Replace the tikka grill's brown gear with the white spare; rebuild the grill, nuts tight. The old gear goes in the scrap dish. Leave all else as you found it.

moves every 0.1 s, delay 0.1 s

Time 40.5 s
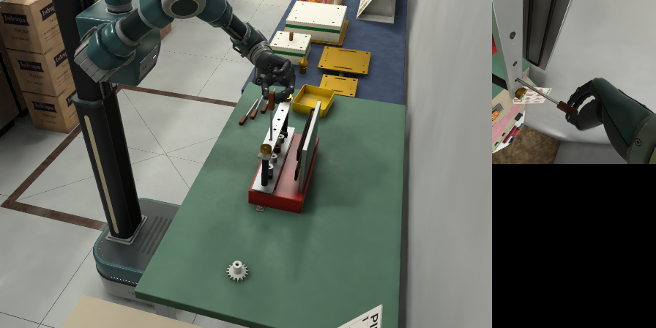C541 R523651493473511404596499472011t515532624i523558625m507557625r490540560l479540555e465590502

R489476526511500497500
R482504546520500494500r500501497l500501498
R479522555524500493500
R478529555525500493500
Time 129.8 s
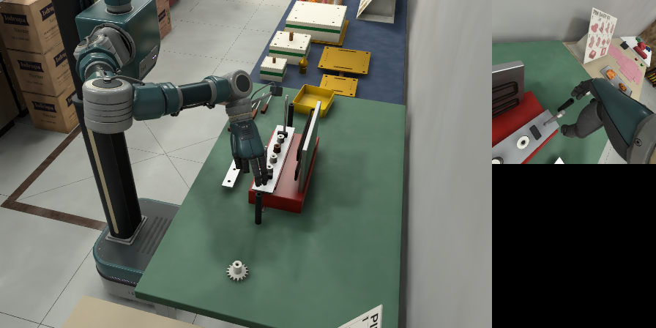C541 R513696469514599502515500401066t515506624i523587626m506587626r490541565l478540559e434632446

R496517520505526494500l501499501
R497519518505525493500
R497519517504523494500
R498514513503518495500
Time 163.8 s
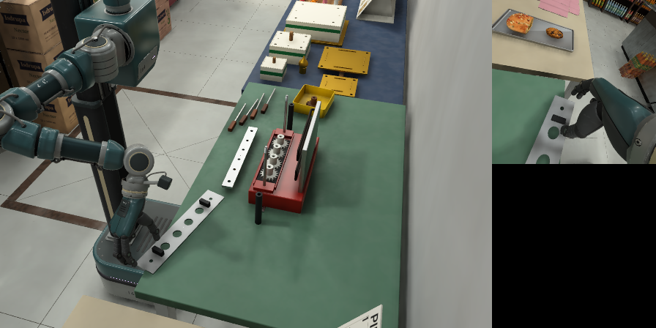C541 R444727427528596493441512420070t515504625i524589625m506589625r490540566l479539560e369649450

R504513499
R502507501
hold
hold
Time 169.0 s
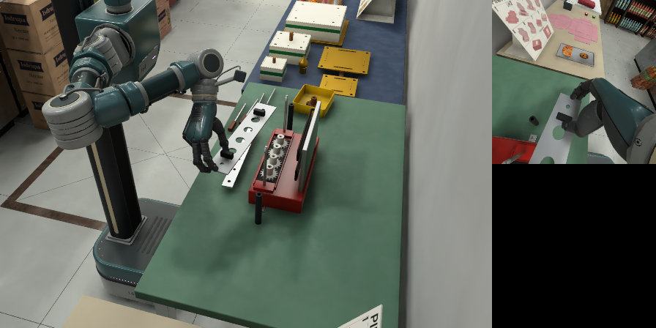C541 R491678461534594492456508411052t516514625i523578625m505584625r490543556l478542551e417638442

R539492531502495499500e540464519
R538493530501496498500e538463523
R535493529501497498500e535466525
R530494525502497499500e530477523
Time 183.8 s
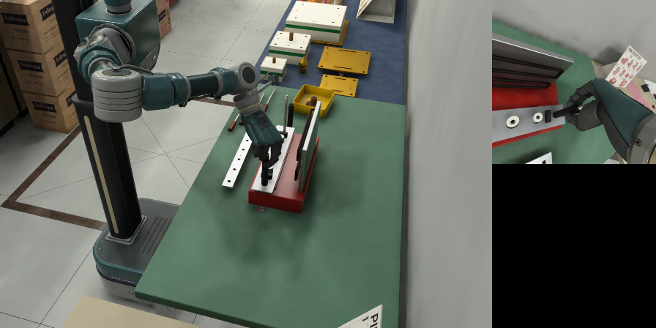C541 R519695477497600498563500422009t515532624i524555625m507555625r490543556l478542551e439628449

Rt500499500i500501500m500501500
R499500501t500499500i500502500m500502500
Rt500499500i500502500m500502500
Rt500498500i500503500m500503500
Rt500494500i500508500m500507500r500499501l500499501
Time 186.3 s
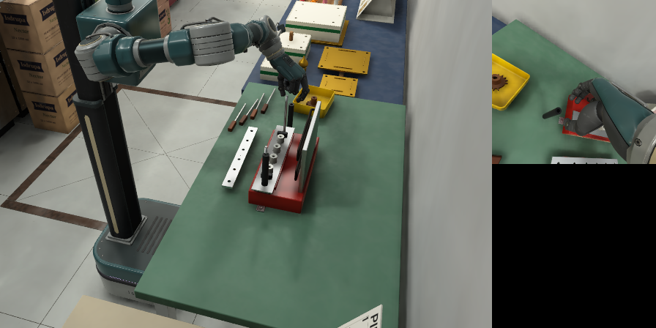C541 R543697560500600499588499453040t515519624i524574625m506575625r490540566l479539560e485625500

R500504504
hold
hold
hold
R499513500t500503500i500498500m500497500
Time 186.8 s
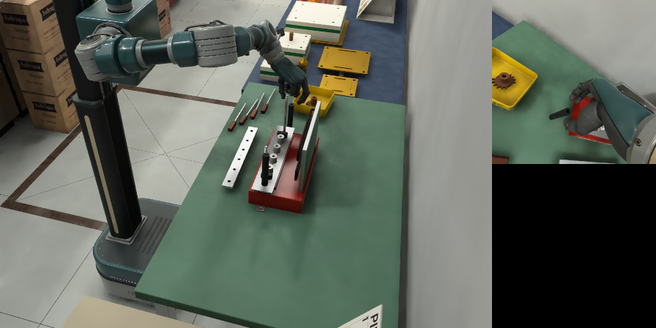C541 R544700563501600498589499455040t515519624i524574625m506575625r490540566l479539560e487628502

R499525500t500505500i500495500m500495500
R500528501m500495500
R500522501t500504500i500495500m500495500
R499513501t500503500i500496500m500495500
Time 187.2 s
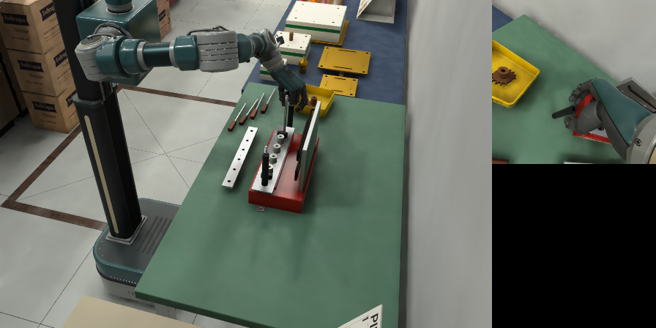C541 R544708562501600499589499455032t515523624i524570625m506570625r490540566l479539560e488632503

Rt500503500i500496500m500495500
Rt500504500i500496500m500494500
Rt500504500i500496500m500494500
Rt500504500i500495500m500494500
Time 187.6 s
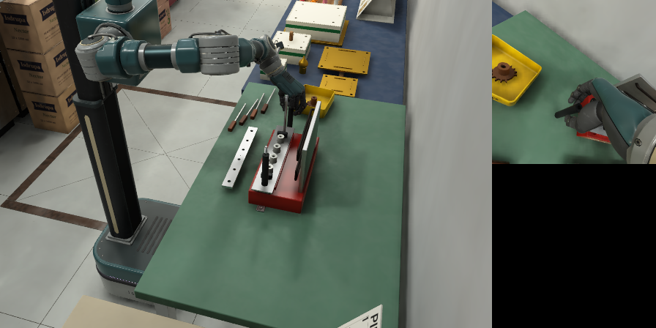C541 R544712563501600499589499455021t515527624i524564625m506563626r490540566l479539560e488634504

Rt500504500i500495500m500494500
R499500500500501500500t500504500i500495500m500494500
Rt500499500i500495500m500499499
R499500501500500500500i500495500m500500499
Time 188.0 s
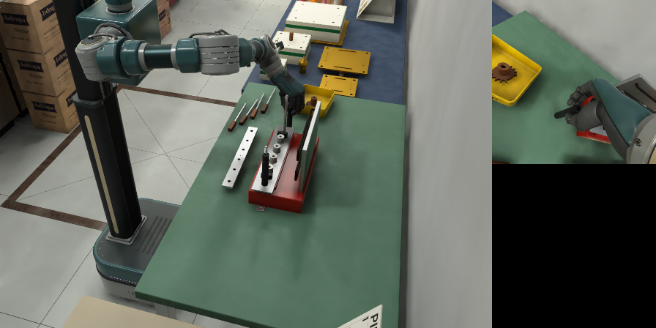C541 R544712562501600499589499454013t515530625i524558625m506558626r490540566l479539560e488634504

Ri499495500
Ri499495500
R499494500t500505499i499499499m500498499
R499481500t500510498i499498498m500496498r500500498l500501498
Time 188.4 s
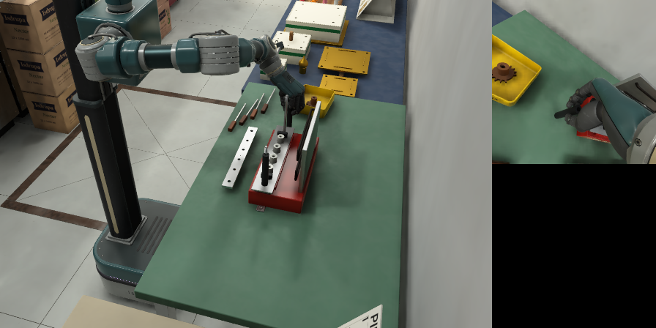C541 R544712562501600499589499454013t515528624i524554626m506558625r490540566l479539560e488634504

R498465497r500500497l501500497
R496452491t501509498i499497499m499495498l501500497
R494444484t500509498i499496499r500500497l501500497
R493440480t500510498i499495499m500494498r500500497
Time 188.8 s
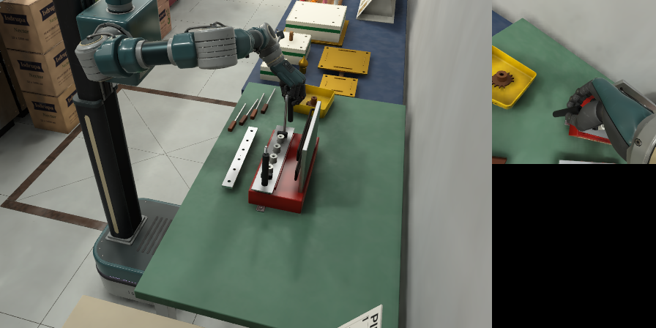C541 R543699561501600499589499455010t515531624i523554625m506558625r490540564l479539557e486627500

R492439478t500510497m500494498r500500497l500500498
R492439478i499495498r500500497l500500498
R492442477t500511497i499495498m499493497l500500498
R491447475r500501497l500501498
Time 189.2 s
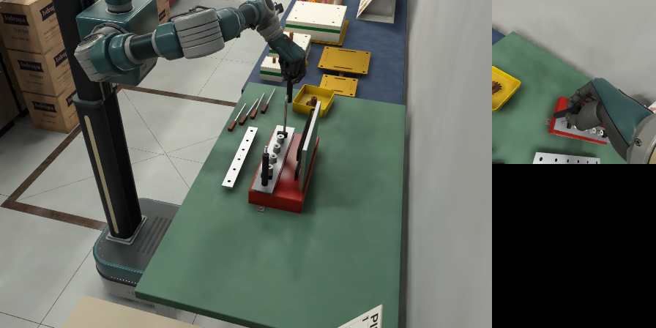C541 R540671550501600499589498455009t516531624i523553625m506557625r490540560l479539554e475611489

R491462475t500512497l500501498
R493487480i499495498e485494484
R495504488r500501499l500501499
R498506496t500512496l500501499
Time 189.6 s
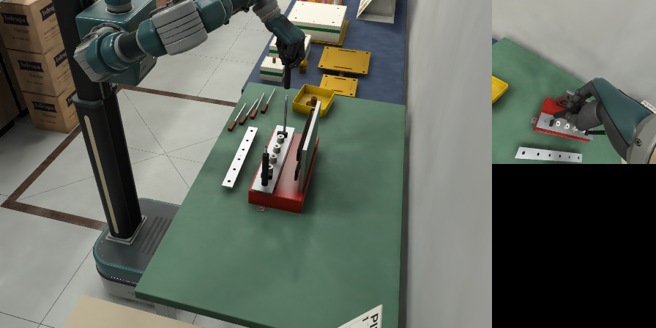C541 R536659540501600499589499455008t516532624i523553625m506557625r490541557l478540552e468608482

Rm500492496
Rr499501499
hold
Rt499513496i499495498r500501499
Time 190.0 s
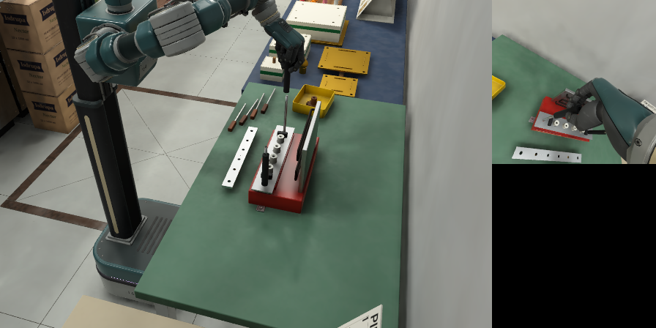C541 R536660540501600499589499455008t516532624i523553625m506557625r490542556l478541551e468608482

Rr500501499
R501503501498499501500
R503505501495499502500
R502507501
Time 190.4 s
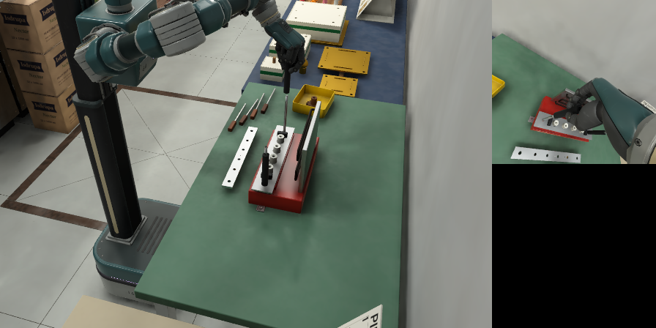C541 R537661539499600496589499455007t516532624i523552625m506557625r490543556l478541551e469608483

R500506502
R499505501
R499504501
R499503501
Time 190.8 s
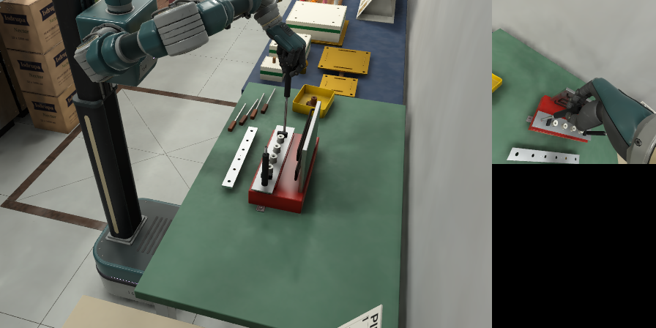C541 R537664539499600494589498455007t516532624i523552625m506557625r490543556l478541551e470609483

hold
hold
hold
R499504502
R499509501
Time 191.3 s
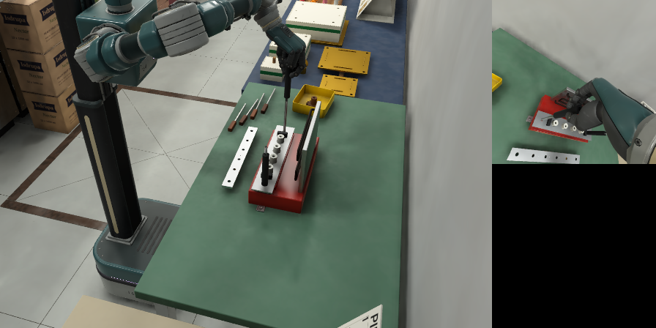C541 R537664539499600494590498455007t516532624i523552625m506557625r490543556l478541551e470609483

R499512501t498513496i499497499m500491496
R499511501
R499507502
hold
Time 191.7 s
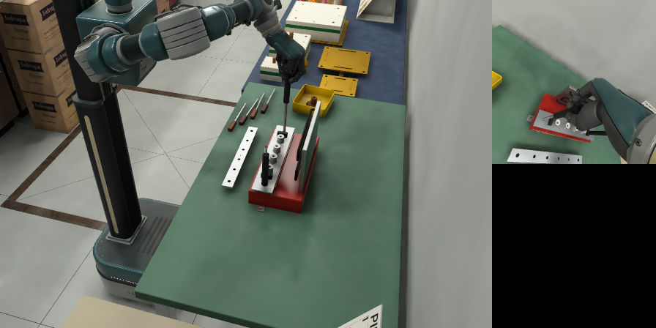C541 R537669539499600494589498455008t515532624i523552625m506557626r490543556l478541551e471611483

hold
R499499501
R499501501
R499511501
R500524501
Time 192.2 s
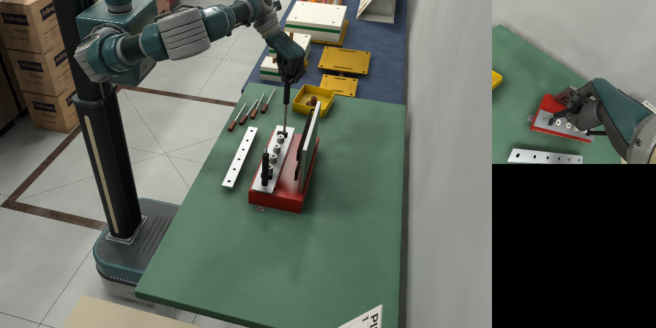C541 R537670539499600494590498455008t515532624i523552625m506557626r490543556l478541551e471611483

R500536502
R500543502
R499543502
R499538501499501500500
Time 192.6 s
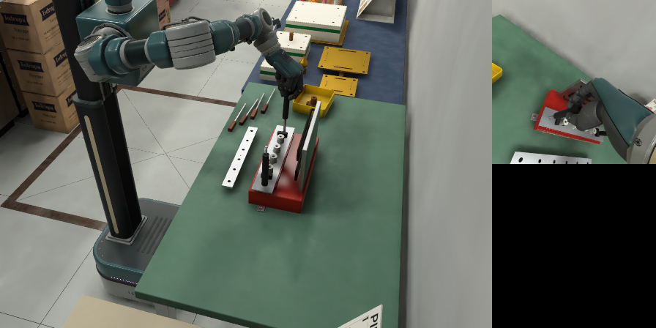C541 R538688539499600494589498455008t515532624i523552625m506557626r490543556l478541551e475620483

R499528501
R500518502
R499509501
hold
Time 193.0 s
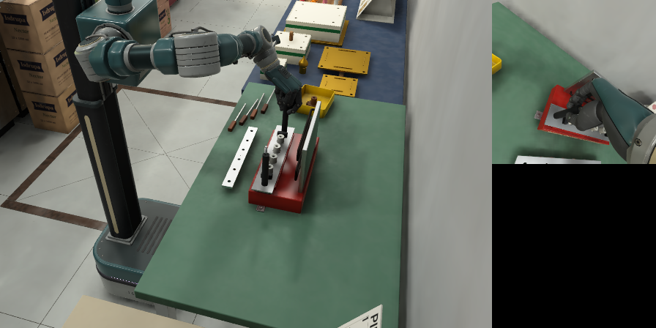C541 R538696540499600494589498455008t515532624i523552625m506557625r490543556l478541551e477624484

hold
hold
Rt500506499i500499500m500495498
R499502501500501500500t501500500i500500501m500499500
R499502501500500500500t500499500i500501500m500501500
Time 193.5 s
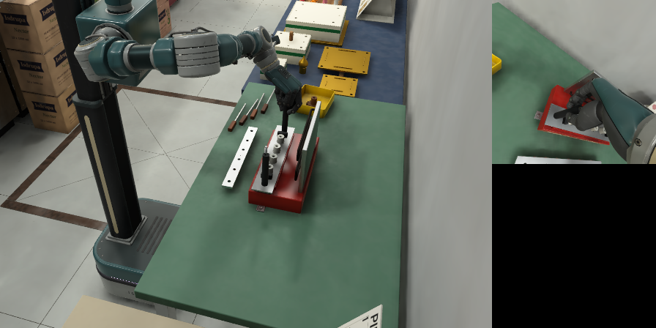C541 R538696539499600494589498455008t515531624i523552625m506557625r490543556l478541551e477624484

Rt500499500i500502500m500502500
Rt500499499i500503499m500503499
Rt500498500i500503500m500503500
Rt500492500i500513500m500509500r500499504l500500502
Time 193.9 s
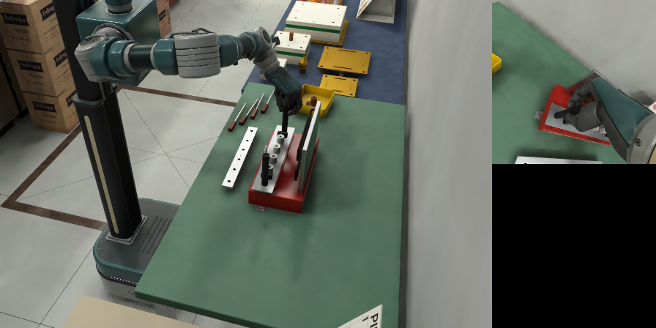C541 R538697539499600494589498455013t515530624i523555625m506560625r490543556l478541551e477624484

R500497501t500487500i500518500m500514500l500499503
R500487502t500484500i500521500m500517500r500498507l501498506
R499474503t500488500i500516500m500514500
R494460501t500494500m500508500r500500504l500500503
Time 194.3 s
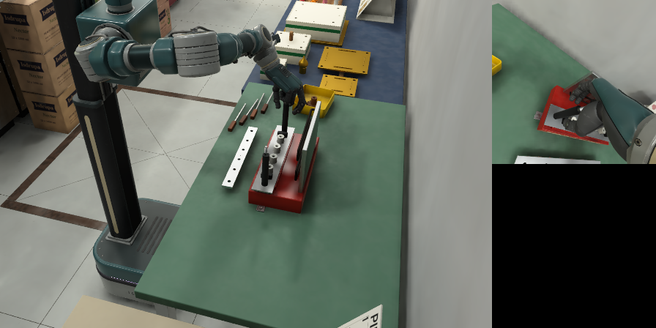C541 R538693540499600494589498455046t515515624i523575625m506576625r490541562l478540556e477623484

R486457497500499500500t500499500r500500502l500500502
R470478488500497500500r500500502l500500502e478484479
R457507480501495500500
R452528477501494500500r500500501
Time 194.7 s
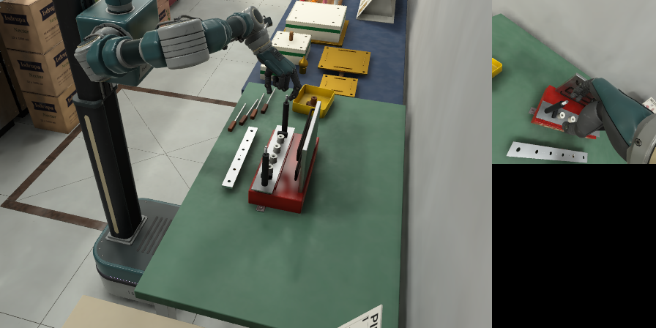C541 R527683535500600494591498458054t515512624i523581625m506582625r490541565l478540559e468616475

R455538478502494500500
R461545482502494500500
R467549485501494500500
R472551488501495500500
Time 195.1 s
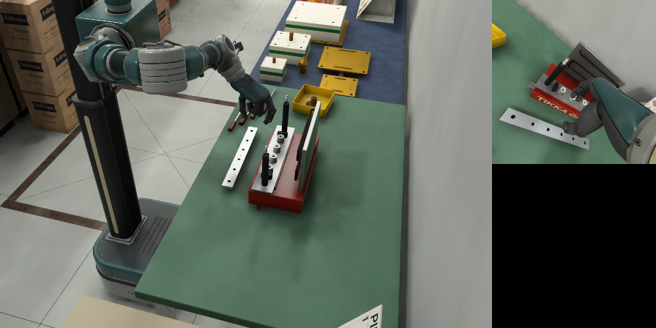C541 R512698527501600497594498465054t515512624i523581625m506582625r490541565l478540559e461622465

R478550491501495500500
R484540494501496500500e495523490
R489527496501497500500
R494513499
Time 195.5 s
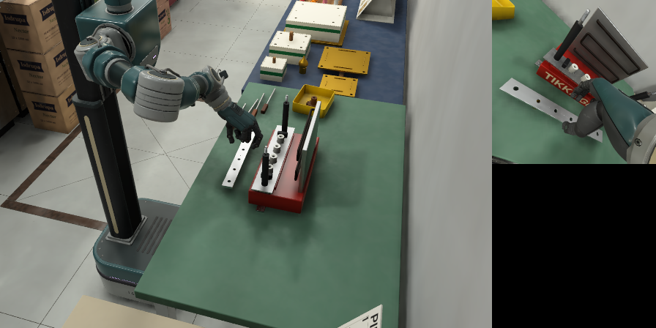C541 R504717523501600498596498471054t515512624i523581625m506582625r490541565l478540559e458635458

R497505500
hold
R500499501
R500501501t500503500i500497500m500497500
R500509501t500505500i500495500m500495500
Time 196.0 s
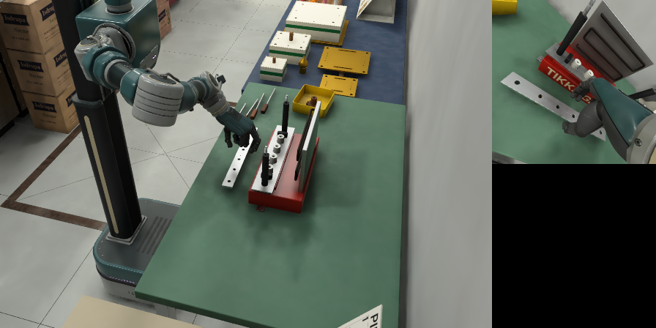C541 R503719523501600499596499472054t515512624i523581625m506582625r490541565l478540559e457637458

R500518501499500500500t500505500m500495500
R500521501t500504500i501496500m500495500
R500517501t500504500i501496500m500495500
R499510501t500504500i500496500m500495500
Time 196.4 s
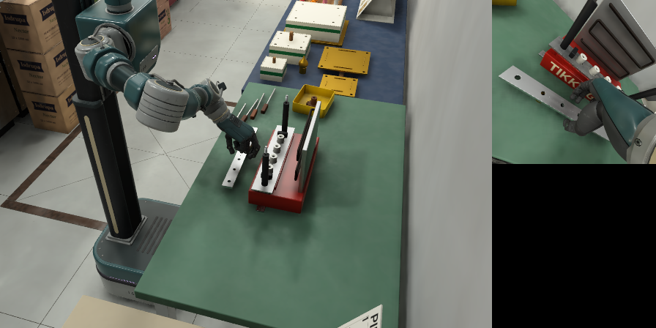C541 R503726523501600498596498472043t515518624i524576625m506575625r490541565l478540559e459641458

Rt500504500i500496500m500495500
Rt500504500i500496500m500495500
Rt500504500i500496500m500495500
Rt500504500i500496500m500495500
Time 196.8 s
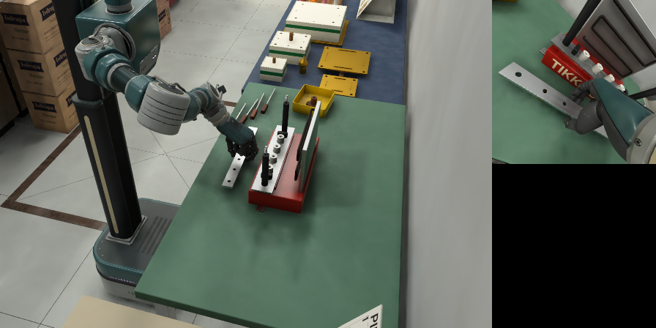C541 R503728523501600498596498472032t515522624i524570625m506569625r490541565l478540559e460643459

Rt500504500i500496500m500500499
R499499501500501500500t500499500i500496501m500501500
Rt500503499i499500500m500497499
Rt500509498i499497499m500494499r500500499l501500499
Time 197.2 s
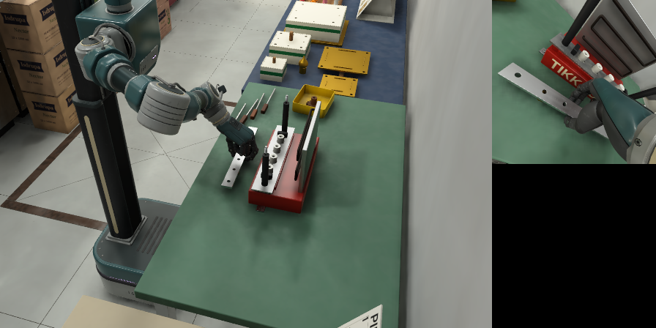C541 R503727523501600498596498472031t515523625i524567626m506569625r490541565l478540559e460643459

Rt501516497i499495498m500492498r500500497l501500497
Rt501517496i499493498m500492497
R500495501t501517496m500491497r500500497
R499485501r500500497l500500498
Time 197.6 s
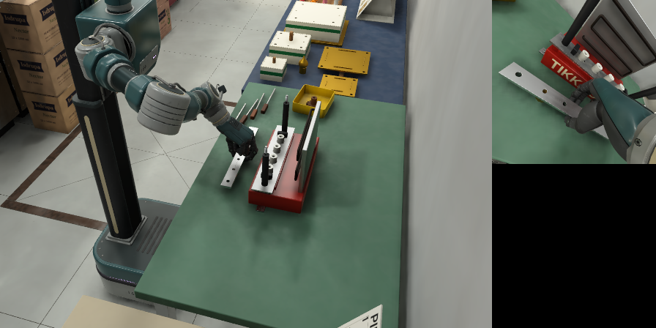C541 R503728523501600498596498472027t515525624i523567625m507567625r490541563l479540556e460643459

R502471500m499491497l500500498
R506457498r500500497l500501498
R512446495e482464494
R517440492r500501497l500501498e478463494
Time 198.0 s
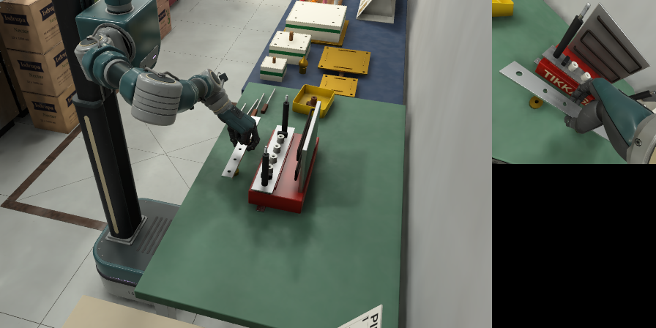C541 R505714522501600498596498472027t515525624i523567625m506567625r490540560l479540554e457636457

R521438490e477465496
R523438488e478470497
R527442486i500493498r500501498l500501498e483476499
R534452482e490484501
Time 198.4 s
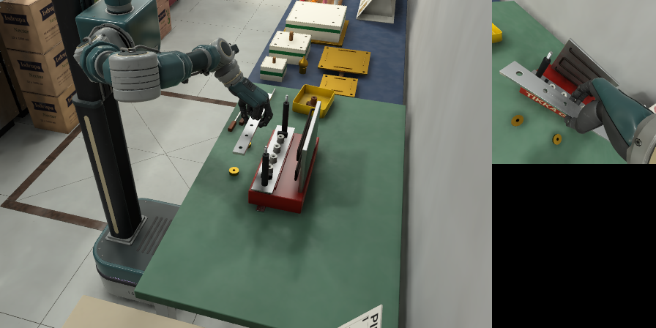C541 R514689517501600498596498472027t515525624i523567625m506567625r490541557l478541552e448621456

R536467481500501500500e497492502
R528487485e502500501
R516501492e503503500
R505504497
